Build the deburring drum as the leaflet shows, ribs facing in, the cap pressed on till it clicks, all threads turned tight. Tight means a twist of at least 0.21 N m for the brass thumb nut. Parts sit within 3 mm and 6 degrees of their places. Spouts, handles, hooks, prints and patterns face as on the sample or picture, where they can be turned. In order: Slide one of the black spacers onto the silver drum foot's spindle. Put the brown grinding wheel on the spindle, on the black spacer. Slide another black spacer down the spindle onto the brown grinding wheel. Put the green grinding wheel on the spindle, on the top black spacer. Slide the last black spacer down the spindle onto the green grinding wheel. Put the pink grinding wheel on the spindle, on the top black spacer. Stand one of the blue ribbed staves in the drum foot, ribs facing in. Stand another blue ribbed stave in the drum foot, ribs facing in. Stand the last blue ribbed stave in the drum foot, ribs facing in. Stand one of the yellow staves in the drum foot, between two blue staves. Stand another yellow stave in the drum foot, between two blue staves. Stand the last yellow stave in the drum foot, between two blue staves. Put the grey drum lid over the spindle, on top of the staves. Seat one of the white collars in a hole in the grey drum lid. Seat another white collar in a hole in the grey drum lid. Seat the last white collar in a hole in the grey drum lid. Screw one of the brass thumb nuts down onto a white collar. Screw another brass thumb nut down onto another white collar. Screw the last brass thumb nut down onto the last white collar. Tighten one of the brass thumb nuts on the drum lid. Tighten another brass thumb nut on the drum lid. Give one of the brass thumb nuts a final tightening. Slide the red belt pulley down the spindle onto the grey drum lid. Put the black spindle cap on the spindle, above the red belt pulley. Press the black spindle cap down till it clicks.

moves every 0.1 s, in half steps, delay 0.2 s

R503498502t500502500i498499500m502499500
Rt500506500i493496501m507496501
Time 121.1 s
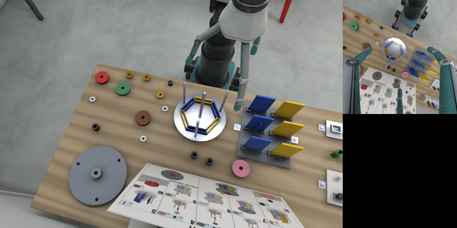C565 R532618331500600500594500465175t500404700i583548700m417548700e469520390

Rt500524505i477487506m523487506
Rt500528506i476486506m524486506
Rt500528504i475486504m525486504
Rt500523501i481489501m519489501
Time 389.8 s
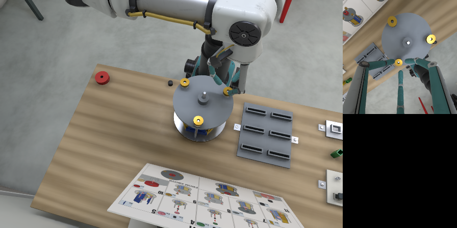C565 R537637335500600500481500598036t500476699i522512699m480514700e454576365

R459496512502360501500t500499500
R456498513502358501500
R457498511500358500500
R456498513500358500500e455492534
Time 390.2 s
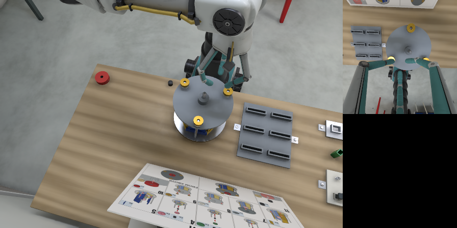C565 R530635337500600500420500560037t500475699i522512699m478513700e449577368

R458498514499358502500e457484536
R458498514499358502500e460488535
R458498514500358500500
R457498511502358501500
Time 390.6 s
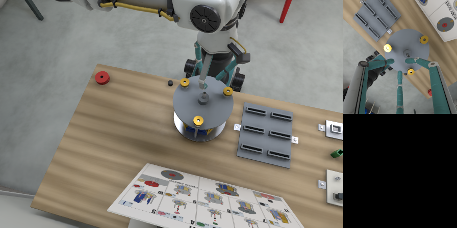C565 R523635339500600500401500486038t500474699i522512699m478513700e443578372

R456502513502358501500
R459510512500358500500
R459536512500364500500
R463558510500376500500
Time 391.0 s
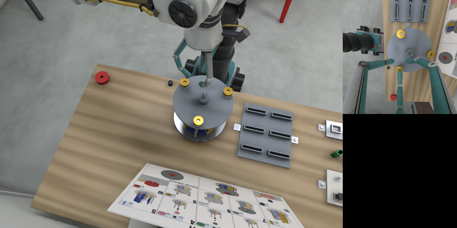C565 R515635341500600500440500420038t500474699i522512699m478513700e437579377

R471566509499404502500
R483556507500434503500
R492536504500464503500
hold
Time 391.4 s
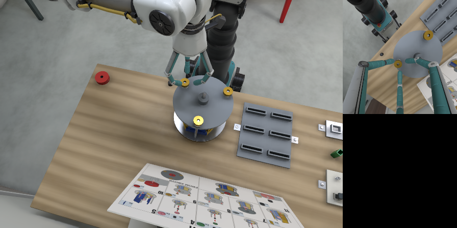C565 R509643342501600500506500400038t500474699i522512699m478513700e431587382

hold
hold
hold
R503498502500502500500t500502500i497499500m502498500e494496505
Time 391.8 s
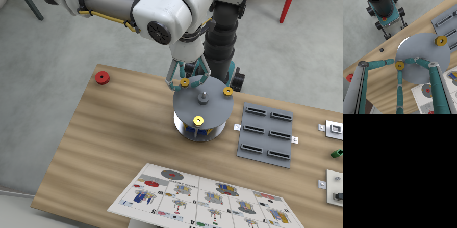C565 R507647343500600500522500402038t500474699i522512699m478513700e431589383

R503498502500506500500t500504500i495498500m504497500e494496505
R503498502500514500500m504497500e494496505
R504498501500524500500t500504500i496498500m505498500
R504498501500556500500t500504500i496498500m505498500
R504498501500590500500t500504500i496498500m505497500
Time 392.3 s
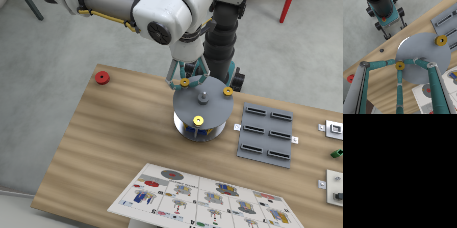C565 R507647343500600500519500402030t500478699i518510699m482510700e430588383

R503498500498616499500t500504501i499500500m500500499
R503498500498628499500t500504498i493497497m507495497
R502498501500632500500t500508497i487494495m513491495
R502498501500632500500t500509496i485493495m514490495e496496505
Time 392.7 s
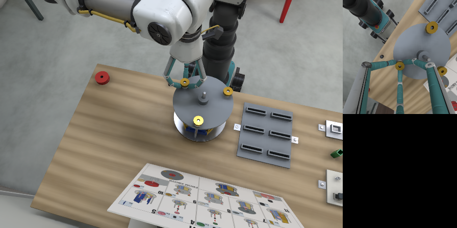C565 R508647343500600500479500402024t500481700i516508700m484510700e430588383

R503498502500632500500i486495495
R503496502500632500500
R503498502500634500500
R503498502500634500500i485496495e496490505
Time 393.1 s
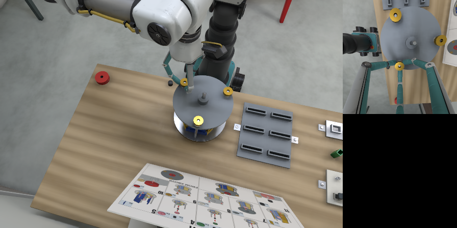C565 R508648343500600500419500441021t500483698i515507699m485509699e430588383

R503498502500634500500
R503496502500630500500
R503496502500614500500t500509497i482496494m512486494
R504496501500596500500t500511497i479495494m512483494
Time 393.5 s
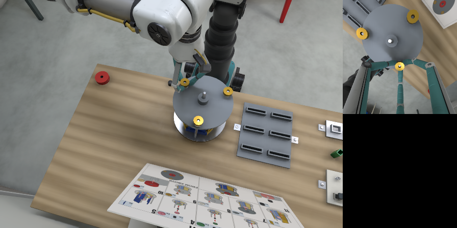C565 R508648343500600500401500511022t500483698i516507699m487511699e430586383

R504498501500582500500t500513496i477495492m513481493
R504498501498576499500
R503498500498576499500m512480493
R504496501500572500500i477495492
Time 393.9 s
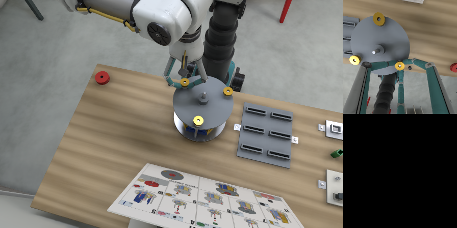C565 R508648343500600500423500564021t500483698i516507699m488512699e430586383

R504496501500560500500
R504496501500544500500i477496492m511479493
R503496500499532502500
R503496500499526502500
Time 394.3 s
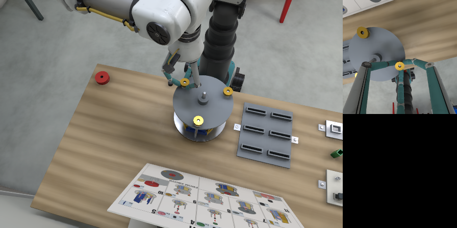C565 R508648343500600500454500589021t500483698i515507699m488511699e430586384

R504496501500526500500
R504496501500526500500m511478493
R503496500500526500500
R503496500500524500500
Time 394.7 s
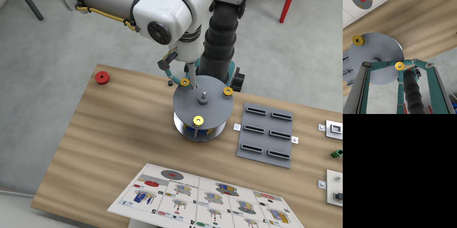C565 R508648343500600500469500595021t500483698i514508699m488511699e430585383

R503496500500524500500
R503498500500524500500
R503498500500526500500
R503496500500526500500
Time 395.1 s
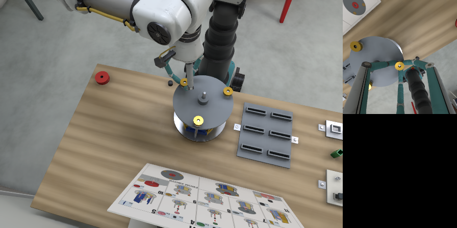C565 R508648343500600500482500598021t500483698i514508699m487511699e430585384

R503496500500526500500
R503496500499524502500e498494503
R503496500499524502500
R503496500499526502500
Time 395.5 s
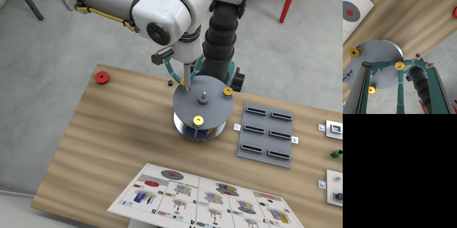C565 R508648343500600500496500600021t500483698i514508699m487511699e430586384

R503498500500526500500
R503498500498526499500
R503496500498526499500
R503496500500526500500
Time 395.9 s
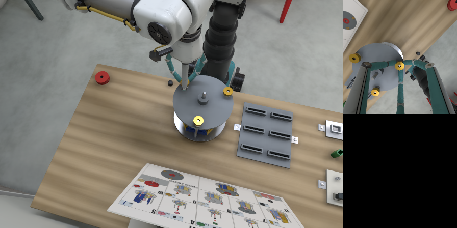C565 R508648343500600500509500600021t500482698i514508699m487511699e430585383

R503496500500526500500
R503498500500526500500
R503496500500526500500
R503496500499526502500
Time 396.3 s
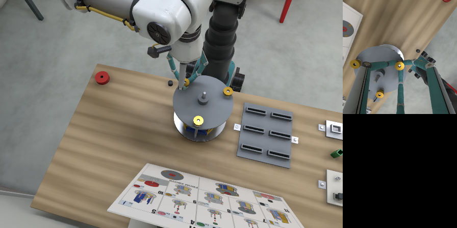C565 R508648343500600500523500597021t500482698i514508699m488511699e430585384

R503496500499526502500
R503496500499524502500
R503496500500526500500
R503498500500526500500t501513496i478496493
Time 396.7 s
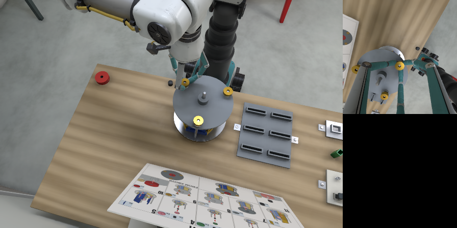C565 R508648343500600500536500593021t500482698i514508699m488511699e430584384

R503498500500526500500
R502498501500494500500
hold
hold
